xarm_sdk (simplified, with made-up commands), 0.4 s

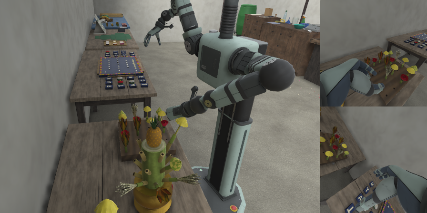R 182 -546 1159, 0 0 -100, 100 0 0, 81, tips 13 -10 103, 18 89 104, 3 90 105, -11 90 102. L 349 74 990, -39 -62 -68, -90 42 14, 16, tips 13 -19 104, 12 -60 105, 5 -36 62, -8 -34 55. Base. Camera 803 849 1513, -39 -79 -47, -90 43 3
right.set_servo_cartesian([182.0, -546.1, 1158.6, -179.9, -0.1, 90.0])
right.set_gripper_position(850)
right.move_thumb(12.5, -10.3, 103.3)
right.move_index(17.8, 89.0, 104.3)
right.move_middle(3.3, 89.6, 105.3)
right.move_ring(-10.6, 89.9, 102.2)
left.set_servo_cartesian([348.7, 74.4, 990.4, 168.4, -45.8, -106.6])
left.set_gripper_position(171)
left.move_thumb(12.8, -19.1, 104.1)
left.move_index(12.4, -59.6, 105.3)
left.move_middle(5.0, -36.3, 62.1)
left.move_ring(-8.1, -33.8, 55.1)
base.move(0.0, 0.0, 0.0)

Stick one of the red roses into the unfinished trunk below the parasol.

right.set_servo_cartesian([182.0, -546.3, 1158.5, -179.9, -0.1, 90.0])
left.set_servo_cartesian([319.6, 6.0, 900.2, 171.8, -50.4, -101.4])
left.set_gripper_position(168)
left.move_thumb(13.0, -19.0, 104.1)
left.move_index(12.2, -59.4, 105.2)
left.move_middle(4.7, -36.3, 61.8)
left.move_ring(-8.1, -33.8, 55.2)
